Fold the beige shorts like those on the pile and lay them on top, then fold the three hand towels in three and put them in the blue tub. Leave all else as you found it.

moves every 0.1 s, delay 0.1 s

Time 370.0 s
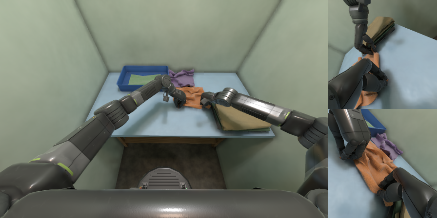C554 R563644361499600503478497597001t515536625i520554627m502551626r487547622l472549609e618576277 L523644360501600500400501500000t515461625i522447626m504447625r487453622l472452610e449588304 E500552

R500498499501500499500t505538481i499476489m503489494 L498499499500499500500
R499495499 L497495499500497500500
R499490498502500500500 L495489498500494499500
R498484498503499500500m501488494 L493483498500492498500
R497481497504499500500 L492480497500490497500
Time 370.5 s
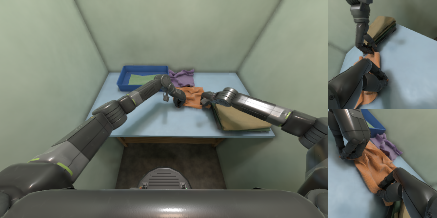C554 R563642360499600504478496597001t515537625i521554627m504551626r487548622l472549609e618576276 L522643360501600500400501496000t516461625i522447626m504447625r487453622l472452610e446589304 E500552

R495480497504499501500 L492479497500489496500
R495481497504500501500i498476489 L491479497500488496500
R495481497505500501500 L490479497500487496500
R494481495505499501500 L489480497501486496500
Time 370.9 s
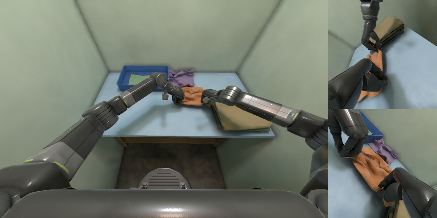C554 R562636360498600509477491597001t515537625i521554627m501551626r487547622l472549609e620574274 L519635359505600501402506482000t515461625i522447626m504447625r487453622l472452610e437590303 E500552

R494482494505499501500t504538481e505493495 L488480497502486495500
R493483494505499501500 L488482496502487495500
R493485495504499501500 L488483496502488495500
R494488496503500501500 L490487497501489496500
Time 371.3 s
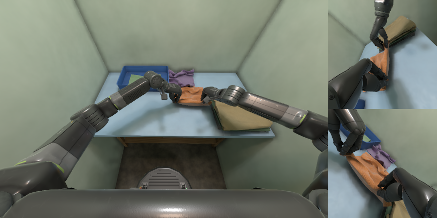C554 R560629359497599516476483596000t516537625i522554627m501551626r487547622l472549609e622572272 L516628358511599505407512464000t515460625i522447626m504447625r487453622l472452610e427591301 E500552

R495491497503500501500t504538481 L492490498501492497500
R497494497 L495494498501495498500
hold
L499498499
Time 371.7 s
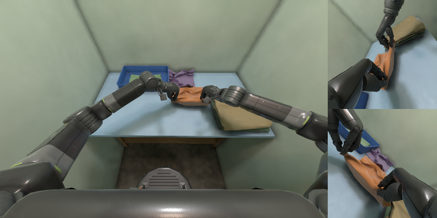C554 R558625358495598520476479595000t516537625i522554627m501551626r487547622l472549609e623572271 L513624358515599508413517454000t515460625i522447626m504447625r487453622l472452610e422592299 E500552

R498498499
hold
hold
hold
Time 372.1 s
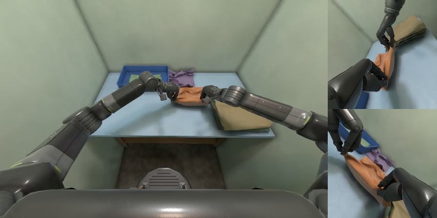C554 R558625358495598520476479595000t516537625i522554627m501551626r487547622l472549609e623572271 L513624358515599508413517453000t515460625i522447626m504447625r487453622l472452610e421592299 E500552

hold
Le507512496
Le514522491
Le519526487
Le521523487
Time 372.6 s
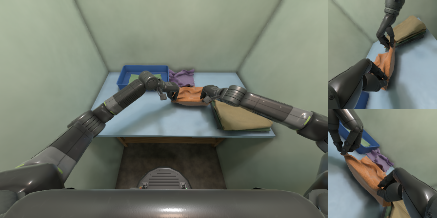C554 R558625357495598520476479595000t516537625i522554627m501551626r487547622l472549609e623571271 L513623357515599508413517453000t515460625i522447626m504447625r487453622l472452610e424596297 E500552

Le523522487
Le523521487
hold
Le509506496
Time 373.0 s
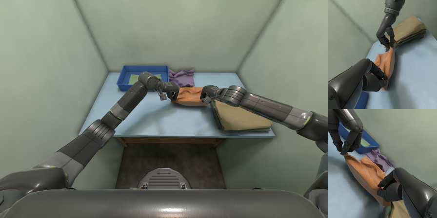C554 R558625358495598520476479595000t516537625i522554627m501551626r487547622l472549609e623571271 L513624358515599508413517453000t515460625i522447626m504447625r487453622l472452610e432605292 E500552

hold
hold
hold
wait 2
R497493499502500500500 L496493499501497499500e491497502
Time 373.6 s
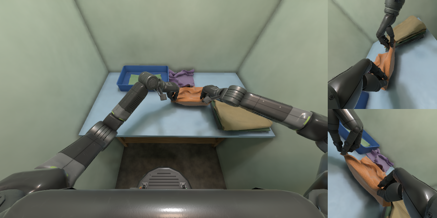C554 R558625358495598520476479595000t516537625i522554627m501551626r487547622l472549609e623571271 L513624358515599508413517453000t515460625i522447626m504447625r487453622l472452610e434607291 E500552

R495485499504499501500 L492485499502495497500e483495502
R491476499505499501500 L488476499503492495500e481497499
R488470498506499502500 L486470498504491493500
R486467498507499502500 L484467498505490492500
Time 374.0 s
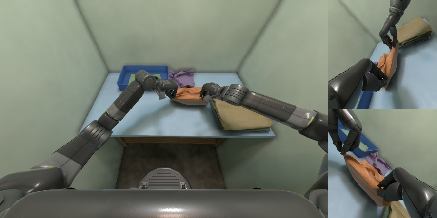C554 R556619358494597525475474594000t516537625i522554627m501551626r487547622l472549609e624571271 L510617358519597512418522447000t515460625i522447626m504447625r487453622l472452610e429606291 E500552

R486467499508499502500 L484466499505490493500
R486467500508499502500 L484467499506490493500
R485469500507499502500 L484468499506491494500
R485468500507499502500 L483469499505491494500
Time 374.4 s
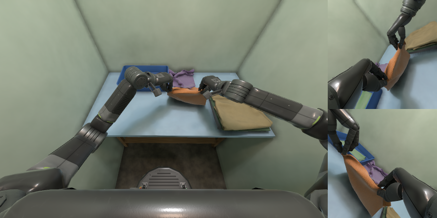C554 R550606358491593535475464590000t516537625i522554627m501551626r487547622l472549609e624569271 L504604358526594523429534439000t515460625i522447626m504447625r487453622l472452610e424607289 E500552

R485469499507499502500e498494506 L483468500505492494500
R485469500507498502500 L483469501506493494500
R484469501507498502500 L483468501506493494500
R484469503508499502500 L482469503506493495500
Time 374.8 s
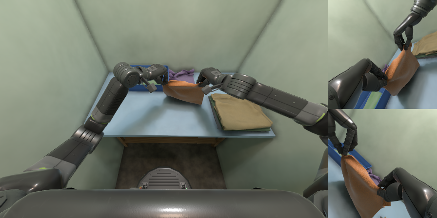C554 R545594359487589543475455586000t516538625i522554627m501551626r487547622l472549609e623567273 L498592359530589533438545435000t514459625i522447626m504447625r487453622l472452610e421607288 E500552

R484469505508499502500 L482469505506494495500
R483469507508499502500 L481469507507494495500
R483469509508499502500 L481469508506494495500
R482470510508499503500 L481470510506494495500
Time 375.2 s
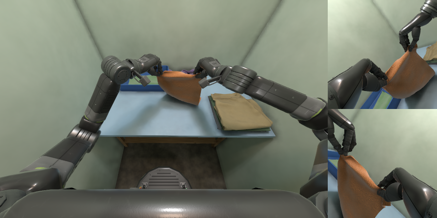C554 R538582362484584552475446580000t516538625i522554627m501551626r487547622l472549609e621567278 L492580362533584543448554434000t514459625i522447626m504446626r487453622l472452610e419605288 E500552

R483470511508499503500 L481470512506495495500
R484471512507499502500e488495516 L482471513506495496500
R484472514507499502500e488493516 L483471514506495496500
R485473515506499502500 L484473514506495497500
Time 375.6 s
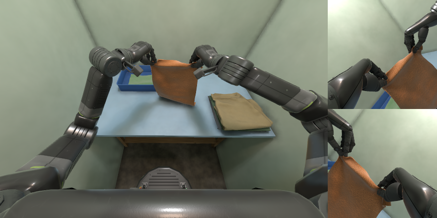C554 R532571367481578559476438574000t516538625i522555627m501551626r487547622l472549609e616566284 L485568367535578551456562435000t514459625i523447626m504446626r487453622l472452610e417603290 E500552

R485475515505500502500 L484474515505496497500
R486475516505500501500 L485475516504496498500
R486476518505500501500 L485477519504496498500
R487477522504500501500 L487478522504496498500
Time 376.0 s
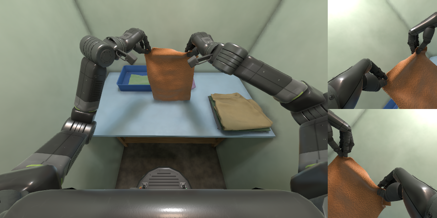C554 R526561374479574564477432570000t516538625i522555627m501551626r487547622l472549609e611564290 L479558374535574558462568437000t514459625i523447626m504446626r487453622l472452610e417598293 E500552

R488479523503500501500 L488479523503497498500
R490481523503500501500 L489481523503497498500
R492484521503500501500 L490484521
R493487517 L493487517502498499500
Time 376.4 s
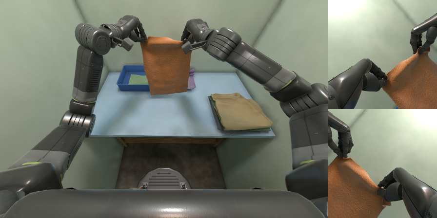C554 R522554383478571567478429567000t516538625i522555627m501551626r487547622l472549609e604562296 L475551383534570562466571438000t514459625i523447626m504446626r487453622l472452610e418593297 E500552

R495490511 L495490511
R498495505501500501500 L497495505501499500500
hold
hold
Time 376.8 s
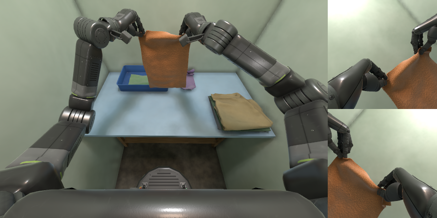C554 R520551388477569568478428566000t516538625i522555627m501551626r487547622l472549609e600560299 L473548388534570564467572439000t514459625i523447626m504446626r487453622l472452610e418590299 E500552

hold
hold
hold
hold
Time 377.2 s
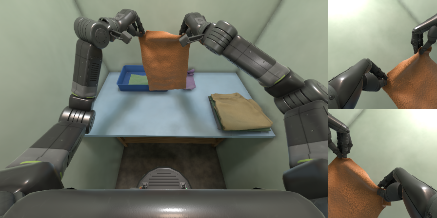C554 R520551388477569568478428566000t516538625i522555627m501551626r487547622l472549609e600561299 L473548388533569564467572439000t514459625i523447626m504446626r487453622l472452610e418590299 E500552

R501499498
hold
hold
hold
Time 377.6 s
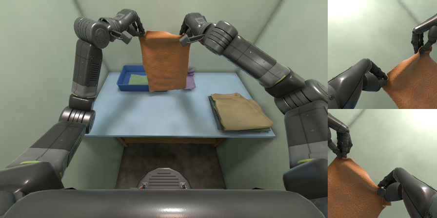C554 R520551388477569568478428566000t516538625i522555627m501551626r487547622l472549609e600561299 L473548388533569564467572439000t514459625i523447626m504446626r487453622l472452610e418590299 E500552

hold
hold
hold
hold
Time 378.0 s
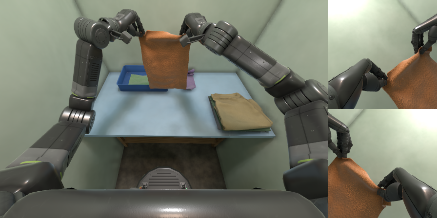C554 R520551388477569568478428566000t516538625i522555627m501551626r487547622l472549609e600561299 L473548388533569564467572439000t514459625i523447626m504446626r487453622l472452610e418590299 E500552

hold
hold
hold
hold
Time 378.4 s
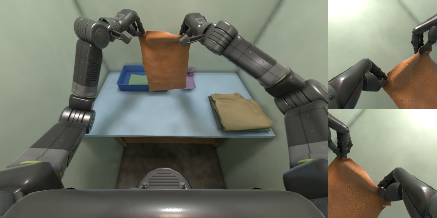C554 R520551388477569568478428566000t516538625i522555627m501551626r487547622l472549609e600561299 L473548388533569564467572439000t514459625i523447626m504446626r487453622l472452610e418590299 E500552

hold
hold
hold
hold
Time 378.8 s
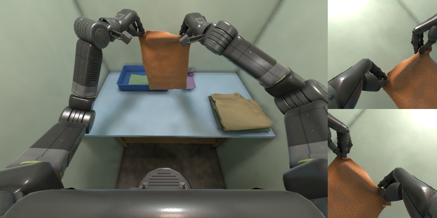C554 R520551388477569568478428566000t516538625i522555627m501551626r487547622l472549609e600561299 L473548388533569564467572439000t514459625i523447626m504446626r487453622l472452610e418590299 E500552

hold
hold
hold
hold
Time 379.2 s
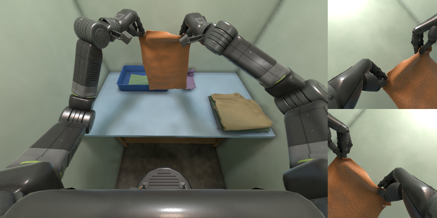C554 R520551388477569568478428566000t516538625i522555627m501551626r487547622l472549609e600561299 L473548388533569564467572439000t514459625i523447626m504446626r487453622l472452610e418590299 E500552

hold
hold
hold
hold
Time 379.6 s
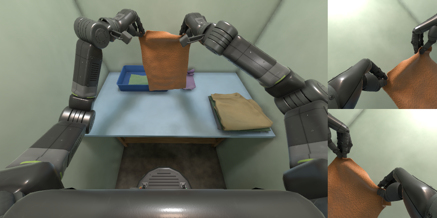C554 R520551388477569568478428566000t516538625i522555627m501551626r487547622l472549609e600561299 L473548388533569564467572439000t514459625i523447626m504446626r487453622l472452610e418590299 E500552

hold
hold
hold
hold
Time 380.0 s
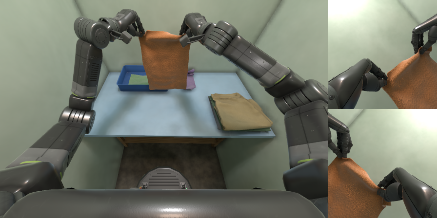C554 R520551388477569568478428566000t516538625i522555627m501551626r487547622l472549609e600561299 L473548388533569564467572439000t514459625i523447626m504446626r487453622l472452610e418590299 E500552

hold
hold
hold
hold
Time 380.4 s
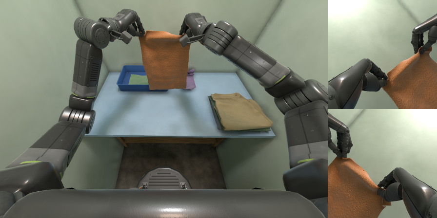C554 R520551388477569568478428566000t516538625i522555627m501551626r487547622l472549609e600561299 L473548388533569564467572439000t514459625i523447626m504446626r487453622l472452610e418590299 E500552

hold
hold
hold
R501506498500499499500 L501505497500499500500
R502514496500498499500e506504495 L502513495499499500500
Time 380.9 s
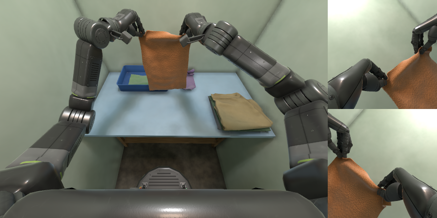C554 R520551388477569568478428566000t516538625i522555627m501551626r487547622l472549609e600561299 L473548388533569564467572439000t514459625i523447626m504446626r487453622l472452610e418590299 E500552

R502521490499498499500 L503521490498498501500
R502521484498498500500 L502522483498498501500
R502518476497499499500 L501519475498498501500
R500514469497499499500 L500513469498498501500
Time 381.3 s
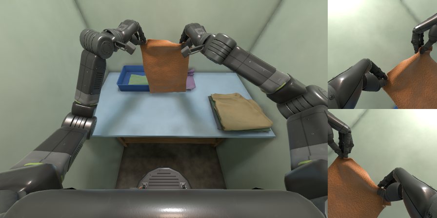C554 R521559384476571566476430567000t516538625i522555627m501551626r487547622l472549609e603564296 L474557383531571563468570436000t514459625i523447626m504446626r487453622l472452610e418595296 E500552

R499509466497500499500 L500509466497498502500
R499508466497500499500 L500508466496498502500
R500510469496500498500e511499491 L500511469496498502500
R500516471495500498500 L500515472496498502500
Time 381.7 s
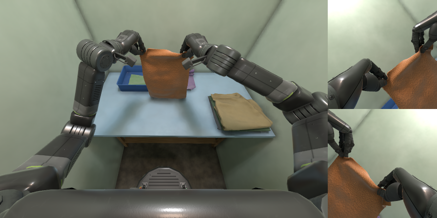C554 R521564371477574564475432569000t516538625i522555627m501551626r487547622l472549609e608566293 L474561371528574561469567433000t514459625i523447626m504446626r487453622l472452610e416601291 E500552

R500520474495500498500 L500520473495498502500
R499523474495500498500 L500523474495497502500
R500523475496500498500 L500524474495497502500
R499523475496500498500 L501523475495498502500
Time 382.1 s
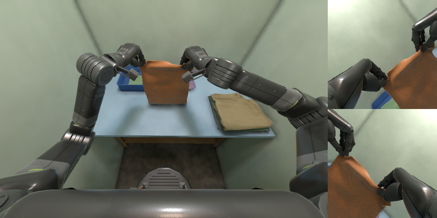C554 R521572361479578559473438574000t516538625i522555627m501551626r487547622l472549609e611568289 L474570360524578557470562428000t514459625i523447626m504446626r487453622l472452610e414606285 E500552

R499523475495500498500 L500522475495498502500
R500523475495500498500 L500523475495498502500
R500523475495499498500e505505492 L500523475495498502500
R500524476495500498500e505505493 L500524476495498502500
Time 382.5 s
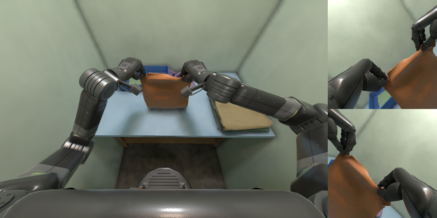C554 R521582351481582554472443577000t516538625i522555627m501551626r487547622l472549609e613572286 L474579351521582553471557423000t514459625i523447626m504446626r487453622l472452610e413611279 E500552

R499524476495500498500 L500524476495498502500
R499524477495500498500 L500524477495498502500
R499525478495500498500 L500524478495498502500
R500525479495500498500 L500525478495498502500
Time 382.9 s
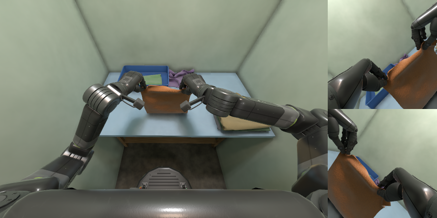C554 R521592342483586548470449581000t516538625i522555627m501551626r487547622l472549609e614575284 L474589342517586548472551419000t514459625i523447626m504446626r487453622l472452610e412616271 E500552

R500526478495500498500 L500526478495498502500
R500526478495500498500 L500526478495497502500
R499526478494500498500 L500526479495497502500
R499526480494500498500e501508495 L500526480495498502500
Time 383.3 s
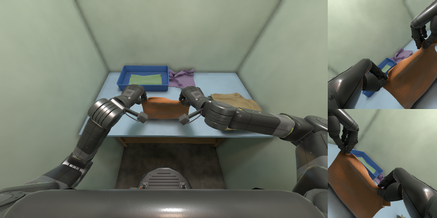C554 R521603333485589542469455584000t516538625i522554627m501551626r487547622l472549609e614579281 L474600333514589543473545415000t514459625i522447626m504446625r487453622l472452610e412621262 E500552

R499527481495500498500e500508495 L500527481494498502500
R500528482495500498500 L500528482494498502500
R500529483495500498500 L500529483495499502500
R500529485495500498500 L500529485495499502500
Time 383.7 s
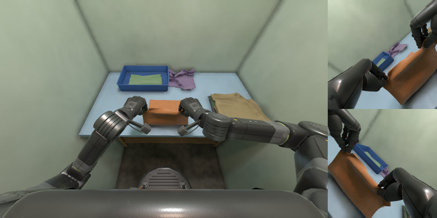C554 R521614326487593536468462587000t516538625i522554627m501551626r487547622l472549609e614583279 L474611325510593536475537411000t514459625i522448626m504446625r487453622l472452610e412624253 E500552

R499530487495500498500 L499529487495499501500
R500530488495500498500 L499531488495499501500
R500529490496500498500 L499529490496499501500
R500525492496500499500 L500525491496499501500
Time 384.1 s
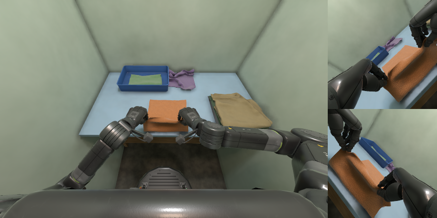C554 R521626320490595529467469589000t516538625i522554627m501551626r487547622l472549609e614588275 L474623320509595530475531408000t514459625i522448626m504446625r487453622l472452610e410625244 E500552

R500520494497500499500e499504497 L500519494497499501500
R500514496 L500514496
L499507498499500501500
R500503500 L499503500
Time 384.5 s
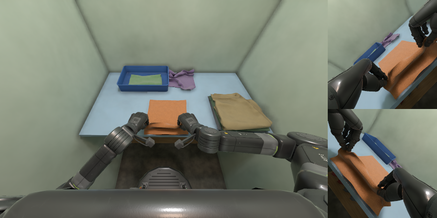C554 R521634318491596527467472590000t516538625i522554627m501551626r487547622l472549609e613591274 L474631317507596527476528407000t514459625i522448626m504447625r487453622l472452610e409626238 E500552

hold
hold
R500499500
R500499499499500500500t503535484i497477490m504490495l500501500 L499500499t505468484i497519491m501509495r500499500l500499500
R500501498t501522492i498487495m503495497r500504500l500504500 L499501498499500500500t503481492i498510496m501505498r500496500l500496500
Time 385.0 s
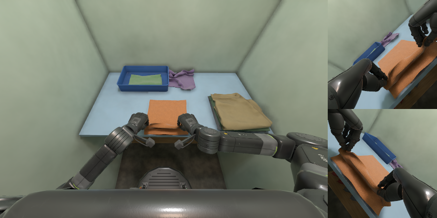C554 R521634318491596526467472590000t516538625i522554627m501551626r487547622l472549609e613591274 L474631317507596527475527407000t514459625i522448626m504446625r487453622l472452610e409626238 E500552

R500502496498500499500t499507497i499498498m502501498r500507500l502504499 L499504497t502498498i499497500m500499499r500493500l501494500
R501504494497500499500t499498499i500506500m500507499r500512501l500511501 L499506495498500500500t502506500i500491501m500495500r500489501l500490500
R500503494t498501499i499502499m500503499r500506500l500506500 L499506495498500501500t502504500i499493500m500497500r500493500l500494500
R500502496498500500500t498495499i499504498m500508499r500508500l499509500 L500504496498500501500t502509500i499491499m500494500r500492500l499491500
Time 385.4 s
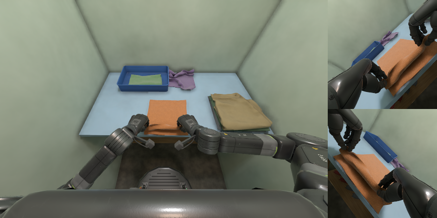C554 R522635316492597524467475591005t516537625i522559627m504556625r487556622l473556610e613592273 L474633316507597525475526407003t515461624i522442627m504443625r487445622l473444610e409626236 E500552

R500501498t498497499i499501497m500505499r500503499 Lt500505500i499497497m500497500r500496499l500495500
R500500500499500500500t499492499i499506497m500509499r500507500l500507500 L500500500499500500500t500507500i499493497m500492500r500493500l500494500
Rt500496500i500503500m500503501r500503500 Lt500503500i500497498m500495500r500496500l500496500
Rt501493501i500507502m500506501r500508500l500508500 Lt500507500i500492499m500490500r500493500l500492500
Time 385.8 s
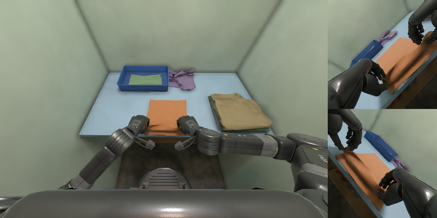C554 R522636315492597522467476591016t514532624i520562624m504563624r487562621l472564609e613592273 L474634315506597523475524406017t515469624i520436624m504437625r487438622l473437610e409626236 E500552

R500499501499499499500t501494501i501506502m500505501r500507500l500507500 Li500494500m500492500r500495500
Rt500493500i500507500m500507500r500508500l500508500 L500500500499500500500t500508500i500491500m500490499r500492500l500492500
Rt500496500i500504500m500503500r500504500l500504500 Li500496501m500496500l500494500
R500500500t500494500i500506500m500506500r500506500l500506500 Lt500507500i500496502m500497500r500493500l500493500
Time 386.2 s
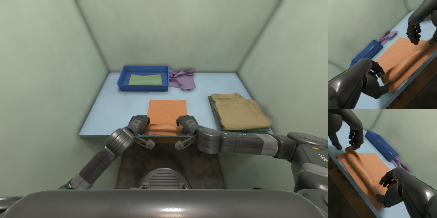C554 R522636315492597521466477591030t515524624i521570625m504570625r487570622l472572609e613591274 L474634315506597523475523406034t515475624i521427624m504427625r487430622l473428610e409626236 E500552

Rt500497500i500503500m500503500r500503500l500503500 Lt500506500i500497502m500497501r500494500l500494500
Rt500493500i500506500m500506500r500506500l500506500 Lt500506500i500497501r500495500l500495500
Rt500497500i500503500m500503500r500502500l500503500 Lt500505500i500497500m500496500r500496500l500496500
Rt500494500i500505500m500505500r500505500l500505500 Lr500497500
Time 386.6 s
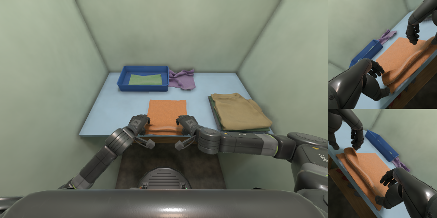C554 R522636315492597521466477591041t515519624i521575625m504575625r487576622l472578609e613591273 L474634315506597522475523406044t515482624i521423625m504423626r487423622l473421610e409626236 E500552

R501499500 Lt500503500i500498500m500498500l500498500
R501499501499501500500i500503500 L500499501499500500500
R501494503 L500495503t500501500r500499500
R501486507 L499488507499499500500
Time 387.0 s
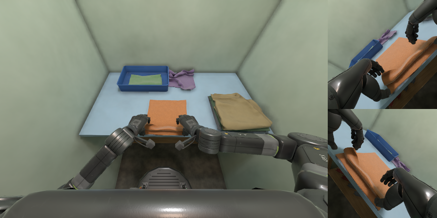C554 R522636315492598521467478592049t515515624i521579625m504579625r487579622l472581609e613591273 L474634315506597522475523406050t515486624i521421625m504421625r487421622l473419610e409626237 E500552

R502478510499500500500 L499481510
R502474512499501499500 L500478512499499500500
R502476511499501499500 L500480511499499501500
R501481509 L500484508
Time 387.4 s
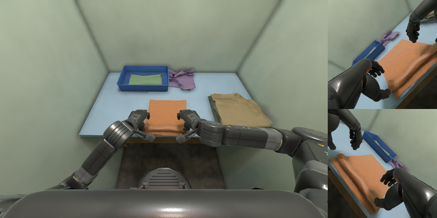C554 R523627319493598520467479592050t515515624i521579625m504579625r487580622l472581609e614588276 L474627319506598521476522405050t515486624i521421625m504421625r487420622l473419610e412626243 E500552

R501488505e501491506 L500489505
R500494502
hold
hold
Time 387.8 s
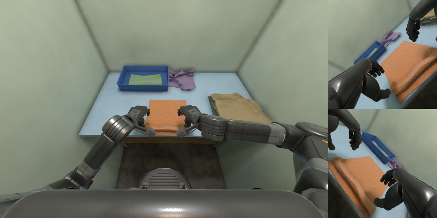C554 R524623320493598519468480592050t515515624i521579625m504579625r487580622l472581609e614584278 L474623320505598520477521405050t515486624i521421625m504421625r487420622l473419610e414626249 E500552

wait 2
R499499501 L499500501
L499501501
R499499502
R499500501
hold
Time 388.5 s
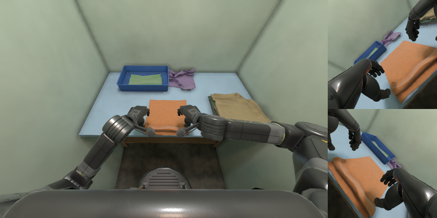C554 R523623321493598519467479592050t515515624i521579625m504579625r487580622l472581609e614584279 L474623321505598520477521405050t515486624i521421625m504421625r487420622l473419610e414626249 E500552

hold
R502500507498502499500t500501500i500499500m500499500r500499500 L502500508498499500500t500499500r500501500l500501500
R505501516496503499500t500503500i500497500m500497500r500497500l500498500 L504501516496499501500t500497500i500503500m500503500r500503500
R508504526494504498500t501505500i500498500m500499500 L505504526493499501500t500495500i500502500m500502500l500503500
R509509531492505498500t501510499i500496500m500498500r500496500l500496500 L506508531492499502500t500498500m500502500l500500499
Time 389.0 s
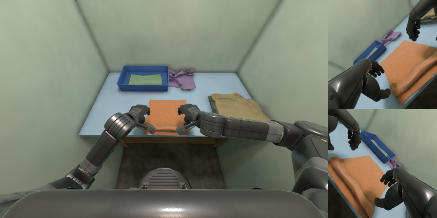C554 R524623324494598517469482593048t515515624i521578625m504578625r487579622l472581609e613584280 L475624323504598518478519404049t515485624i521421625m504421625r487421622l473419610e416626252 E500552

R508512531492505498500t500501500i500499500 L506511532492499502500t500497500i500502500m500501500r500503500l500503500
R507514528492504498500t500505499i500496499m500497499r500497500l500497500 L505514529492500502500t501491499i500506499m500503499r500503500l500503500
R505517523493503498500t499498500i500498500m500498500 L503517524493500501500t500501500i500501500m500501500
R504520519494502498500t500502500m500499500l500498500e492501508 L502520520494500501500t500494499i500503499m500503499r500502500l500503500
